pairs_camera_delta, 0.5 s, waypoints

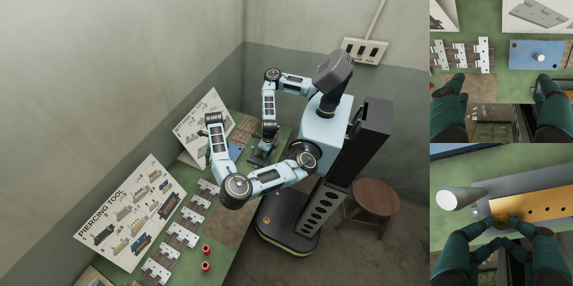R 276 66 1155, 8 65 76, 64 -61 46, 18, tips 19 -17 130, 19 17 131, -19 5 126, -19 -5 126. L 13 55 989, 8 65 75, 49 -68 54, 112, tips 19 66 131, 19 -66 131, -19 -66 131, -19 66 131. Base. Camera 1002, -8 -65 -75

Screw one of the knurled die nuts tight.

R: position x=+0 y=+0 z=-1 rotation rx=+0.0 ry=+1.5 rz=+1.5 grip=+10 thumb thumb_x=+0 thumb_y=-6 thumb_z=+0 index index_x=+0 index_y=+6 index_z=+0 middle middle_x=+0 middle_y=+6 middle_z=+1 ring ring_x=+0 ring_y=-6 ring_z=+1 | L: position x=+0 y=+0 z=+0 | base forward=+0 left=+0 turn_left=+0.0
